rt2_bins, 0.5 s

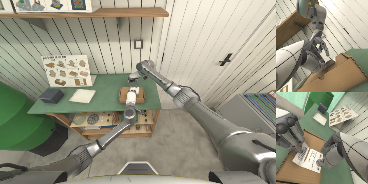R 728 39 113, 0 0 -100, 19 98 0, 18, tips 15 27 135, 16 75 135, 7 47 80, -11 44 71. L 649 34 98, 77 0 -64, -64 1 -77, 0, tips 17 -43 133, 18 -54 135, 7 -49 68, -11 -47 60. Base. Head 0 48. Camera 135 1 695, 67 0 -74, 0 -100 0

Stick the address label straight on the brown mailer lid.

0 128 128 128 128 128 128 212 128 128 128 128 128 128 128 128 128 128 128 128 125 127 131 127 128 140 255 128 128 128 128 128 128 128 128 128 128 128 128 128 128 128 128 128
